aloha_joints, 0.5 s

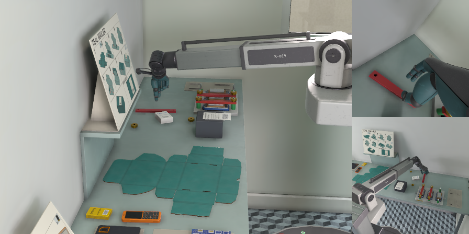R joints 11 81 260 -37 -71 79, 797 -251 75, -1 0 -100, 16 -99 0, 34, tips 15 23 122, 24 72 123, 6 72 123, -9 31 78, -18 32 70. Torso joints 697. Base. Camera 249 2149 941, 17 -91 -37, -98 -19 0
[0.197, 1.406, 0.260, -0.646, -1.233, 1.379, 0.37, 0.015, 0.023, 0.122, 0.024, 0.072, 0.123, 0.006, 0.072, 0.123, -0.009, 0.031, 0.078, -0.018, 0.032, 0.070, 0.697, 0.000, 0.000, 0.000]

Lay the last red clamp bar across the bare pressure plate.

[0.191, 1.376, 0.268, -0.651, -1.208, 1.404, 0.37, 0.015, 0.023, 0.122, 0.024, 0.072, 0.123, 0.006, 0.073, 0.123, -0.009, 0.031, 0.078, -0.018, 0.033, 0.071, 0.697, 0.000, 0.000, 0.000]
